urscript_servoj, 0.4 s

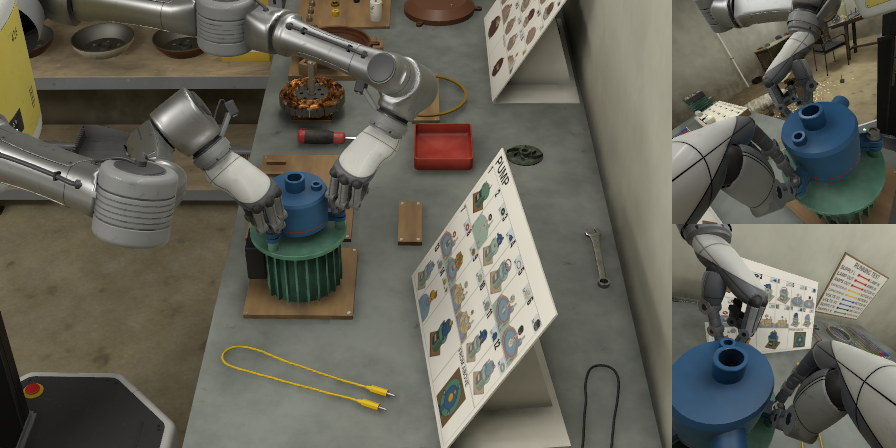R joints 81 49 -94 137 42 -100 151, 556 -112 169, 16 15 -98, 77 -63 3, 1, tips 16 37 134, 19 61 135, 7 48 73, -10 45 65. L joints 89 8 -70 27 125 -95 -81, 673 -52 169, -20 7 -98, 53 85 -4, 0, tips 17 -41 133, 23 -63 136, 7 -48 72, -11 -45 64. Torso joints 723. Base. Camera 799 -1568 1246, -7 80 -59, 100 6 -4
servoj([1.4060, 0.8596, -1.6423, 2.3842, 0.7388, -1.7439, 2.6337]) # right
rq_move(253) # right
set_thumb([0.016, 0.037, 0.134]) # right
set_index([0.019, 0.061, 0.135]) # right
set_middle([0.007, 0.048, 0.073]) # right
set_ring([-0.010, 0.045, 0.065]) # right
servoj([1.5510, 0.1347, -1.2155, 0.4721, 2.1894, -1.6655, -1.4141]) # left
rq_move(255) # left
set_thumb([0.017, -0.041, 0.133]) # left
set_index([0.023, -0.063, 0.136]) # left
set_middle([0.007, -0.048, 0.072]) # left
set_ring([-0.011, -0.045, 0.064]) # left
set_torso([0.723])
set_base([0.000, 0.000, 0.0000])

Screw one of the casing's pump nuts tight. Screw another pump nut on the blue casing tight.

servoj([1.4131, 0.7958, -1.6255, 2.3535, 0.8374, -1.8455, 2.7841]) # right
rq_move(255) # right
set_thumb([0.018, 0.060, 0.125]) # right
set_index([0.021, 0.039, 0.125]) # right
set_middle([0.007, 0.048, 0.072]) # right
set_ring([-0.010, 0.046, 0.064]) # right
servoj([1.4398, 0.0551, -0.6536, 0.4927, 1.6062, -1.8535, -1.3985]) # left
set_thumb([0.020, -0.066, 0.122]) # left
set_index([0.023, -0.035, 0.122]) # left
set_middle([0.007, -0.048, 0.071]) # left
set_ring([-0.011, -0.046, 0.063]) # left
set_torso([0.725])
set_base([0.000, 0.000, 0.0006])
